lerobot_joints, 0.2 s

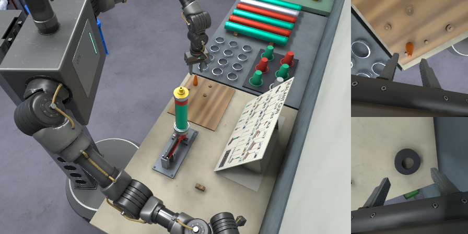R joints 37 20 21 63 -42 -97 133, 601 -526 68, 8 -18 -98, 86 -48 15, 85. L joints 95 36 -125 98 -58 0 -100, 512 308 99, 0 0 -100, -94 -34 0, 44. Torso joints 722. Base. Camera 472 -693 1109, -4 58 -82, 100 4 -2
{"right_j1.pos": 37.0, "right_j2.pos": 19.8, "right_j3.pos": 20.9, "right_j4.pos": 62.6, "right_j5.pos": -41.9, "right_j6.pos": -96.8, "right_j7.pos": 132.8, "right_grip.pos": 77, "left_j1.pos": 94.9, "left_j2.pos": 36.5, "left_j3.pos": -124.7, "left_j4.pos": 98.3, "left_j5.pos": -58.0, "left_j6.pos": -0.4, "left_j7.pos": -99.8, "left_grip.pos": 40, "t1.pos": 722.2, "forward.pos": 0.0, "left.pos": 0.0, "turn_left.pos": 0.0}

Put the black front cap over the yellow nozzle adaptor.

{"right_j1.pos": 42.6, "right_j2.pos": 19.9, "right_j3.pos": 24.9, "right_j4.pos": 51.1, "right_j5.pos": -36.1, "right_j6.pos": -97.0, "right_j7.pos": 133.2, "right_grip.pos": 77, "left_j1.pos": 94.9, "left_j2.pos": 36.5, "left_j3.pos": -124.7, "left_j4.pos": 98.4, "left_j5.pos": -58.0, "left_j6.pos": -0.4, "left_j7.pos": -99.8, "left_grip.pos": 40, "t1.pos": 722.2, "forward.pos": 0.0, "left.pos": 0.0, "turn_left.pos": 0.0}
